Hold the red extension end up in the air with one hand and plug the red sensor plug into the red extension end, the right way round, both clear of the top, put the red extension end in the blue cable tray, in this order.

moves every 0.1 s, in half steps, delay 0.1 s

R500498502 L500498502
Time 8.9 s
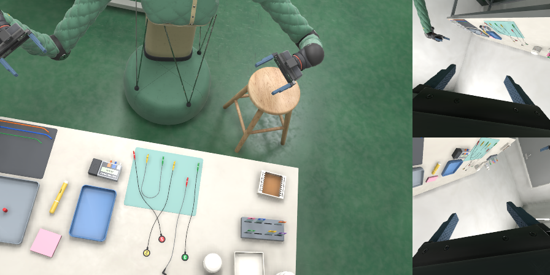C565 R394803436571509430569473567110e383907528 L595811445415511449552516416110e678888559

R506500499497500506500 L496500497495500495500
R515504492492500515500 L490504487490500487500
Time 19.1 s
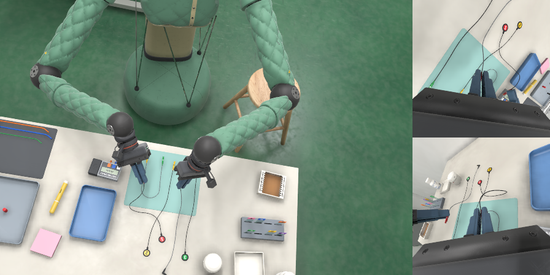C565 R492848352541557428410540480005e387871469 L524847350470591471412462471005e625840450

hold
R502496502 L502496502500500502500
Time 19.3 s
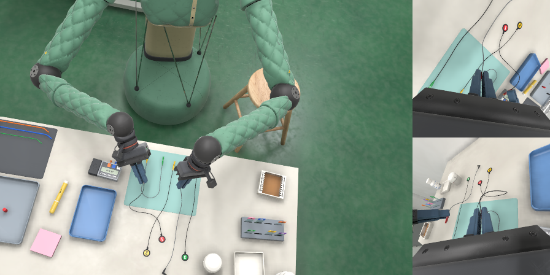C565 R492847353541557428410540480005e387871469 L524847350470591471412462471005e625840450

R504494497 L502498502505492507500
R507490495 L502498502510484513500
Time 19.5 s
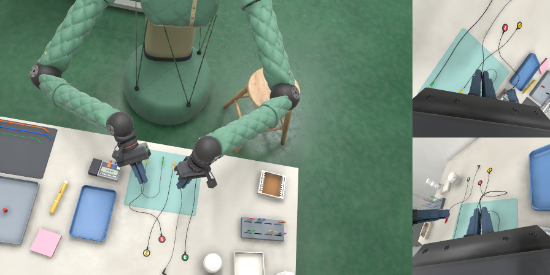C565 R492847352541557428410540480005e387871469 L524847350469591472414460468005e625841450

R509488493500498498500 L502496502513478519500
R509486491 L502496502515476522500
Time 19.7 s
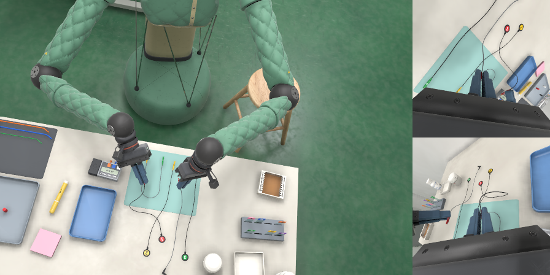C565 R493846351542556429411540480005e388871468 L524847350465590473419457460005e625843450

R509484491498498498500 L501498504517474522500e483532506
R511482491498496500500 L500496502519474522500
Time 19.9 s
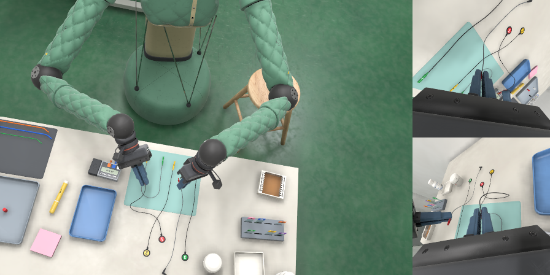C565 R493845350542556429411541479005e388870468 L524847350461589475425454452005e625844451

R511482491 L500496502519474520500
R511482491500498498500 L502498502519474520500
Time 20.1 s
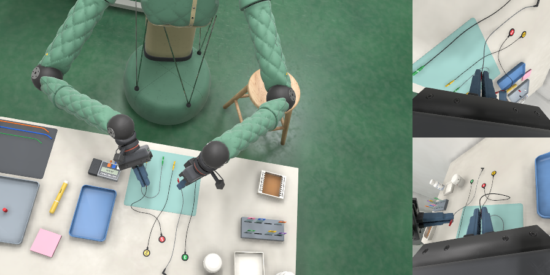C565 R495843349543556429411540478005e390869466 L524847350456587478437452439005e623848452

R511486491500498498500 L502496502519476520500
R509484489498498500500 L501496504521476521500
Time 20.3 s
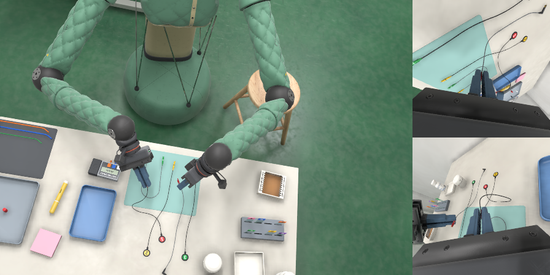C565 R496842347544555429412541477005e391868464 L524847350451585479446452431005e623851453

R509484489498498500500 L501496504523476519500
R509482491 L500498502523476519500
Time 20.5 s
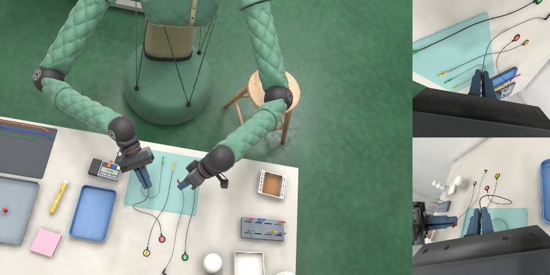C565 R496841346545555429412541476005e391868464 L524848351448583481454454424005e622852453

R509482491500498498500 L500494500523476519500
R511484491498496498500 L500494502524478517500e474520501
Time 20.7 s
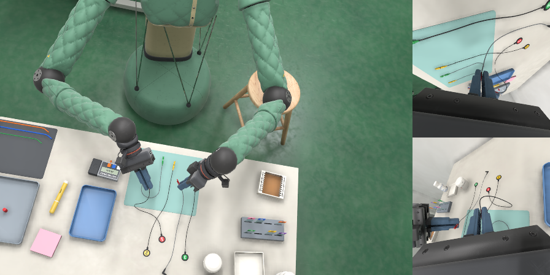C565 R497840345545555429412541476005e392867463 L524847350444581483464458417005e621854454

R511484489 L498492500524478517500
R511484489 L494490499526478517500
